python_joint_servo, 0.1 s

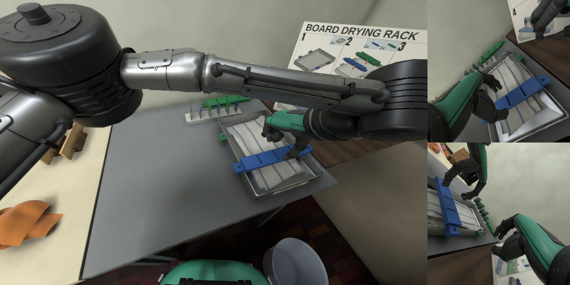R joints 57 91 -46 102 162 -44 -98, 552 -315 106, 47 39 -79, 28 78 56, 20, tips 15 29 125, 23 64 125, 7 64 125, -10 40 66, -22 39 59. L joints 119 -8 -92 92 69 -103 114, 447 -158 87, 0 2 -100, -95 -30 0, 48, tips 15 -16 124, 24 -78 126, 7 -78 125, -10 -40 64, -22 -40 58. Torso joints 123. Base. Head 1 32. Camera 215 2 369, 65 2 -76, 2 -100 -1
right.servo_j([0.986, 1.596, -0.808, 1.782, 2.826, -0.769, -1.702])
right.gripper.move(0.020)
right.move_thumb(0.015, 0.029, 0.125)
right.move_index(0.023, 0.064, 0.125)
right.move_middle(0.007, 0.064, 0.125)
right.move_ring(-0.010, 0.040, 0.066)
right.move_little(-0.022, 0.039, 0.059)
left.servo_j([2.076, -0.148, -1.610, 1.609, 1.201, -1.806, 1.998])
left.gripper.move(0.048)
left.move_thumb(0.015, -0.016, 0.124)
left.move_index(0.024, -0.078, 0.126)
left.move_middle(0.007, -0.078, 0.125)
left.move_ring(-0.010, -0.040, 0.064)
left.move_little(-0.022, -0.040, 0.058)
torso.move(0.123)
base.move(0.000, 0.000, 0.000)
head.move(0.025, 0.565)

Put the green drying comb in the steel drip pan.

right.servo_j([1.002, 1.556, -0.783, 1.818, 2.664, -0.687, -1.503])
right.gripper.move(0.038)
right.move_thumb(0.015, 0.018, 0.125)
right.move_index(0.023, 0.075, 0.125)
right.move_middle(0.007, 0.075, 0.125)
right.move_little(-0.022, 0.039, 0.060)
left.servo_j([2.155, -0.049, -1.589, 1.707, 1.265, -1.781, 1.949])
left.move_ring(-0.010, -0.040, 0.066)
left.move_little(-0.021, -0.040, 0.059)
